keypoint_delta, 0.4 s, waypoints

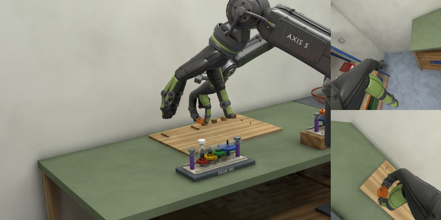R 89 541 1841, -1 100 0, -66 -1 75, 29, tips 15 18 124, 23 62 125, 6 62 126, -10 40 64, -21 39 57. L 49 293 1042, 0 100 0, 94 0 -34, 96, tips 15 12 123, 21 -106 124, 4 -106 125, -13 -107 122, -28 -104 102. Base. Camera 1517, -2 26 96, 100 6 0

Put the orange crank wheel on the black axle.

R505475481497500518503500478t501518497i499492497m500489496r500500496l500500497 L500500500500501500500500500 B500500500
